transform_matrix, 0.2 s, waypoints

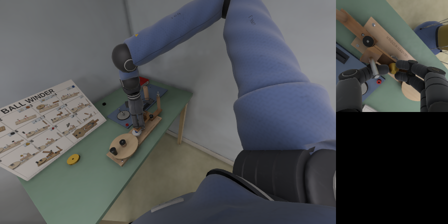R 575 -90 79, -1 1 -100, -95 32 1, 13, tips 0 -18 158, 15 17 159, -15 17 159. Base. Camera 129 -42 577, 63 -32 -70, -45 -89 0
matrix: -0.318 -0.948 -0.009 0.575 -0.948 0.318 0.008 -0.090 -0.005 0.011 -1.000 0.079; gripper: 0.013; thumb: 0.000 -0.018 0.158; index: 0.015 0.017 0.159; middle: -0.015 0.017 0.159
base: 0.000 0.000 0.000

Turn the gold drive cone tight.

matrix: -0.313 -0.950 -0.010 0.575 -0.950 0.313 0.008 -0.090 -0.005 0.012 -1.000 0.079; gripper: 0.000; thumb: 0.000 -0.015 0.156; index: 0.015 0.014 0.158; middle: -0.015 0.014 0.158
